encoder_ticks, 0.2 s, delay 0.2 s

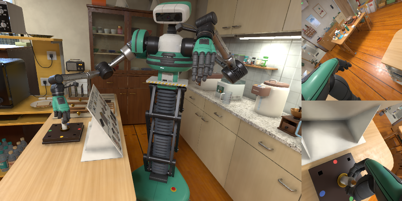R joints 25 43 -2 60 57 -84 -77, 446 -509 940, -14 -28 -95, 53 79 -31, 22, tips 15 29 124, 24 66 125, 6 65 125, -10 41 57, -21 41 52. L joints 62 33 -35 103 41 -103 37, 535 167 1268, 0 0 -100, -100 0 0, 96, tips 15 12 123, 21 -106 124, 4 -106 125, -13 -107 122, -28 -104 102. Torso joints 435. Base. Camera 1182 142 1367, -93 -20 -32, -23 97 6
2328,2539,2030,2729,2699,1092,1170,22,15,29,124,24,66,125,6,65,125,-10,41,57,-21,41,52,2748,2419,1649,3217,2515,876,2474,96,15,12,123,21,-106,124,4,-106,125,-13,-107,122,-28,-104,102,435,0,0,2048

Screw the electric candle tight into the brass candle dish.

2229,2497,2125,2862,2521,1169,1725,7,17,40,121,23,62,124,6,59,123,-10,43,56,-21,41,51,2749,2419,1649,3217,2515,876,2474,96,15,12,123,21,-106,124,4,-106,125,-13,-107,122,-28,-104,102,434,0,0,2048
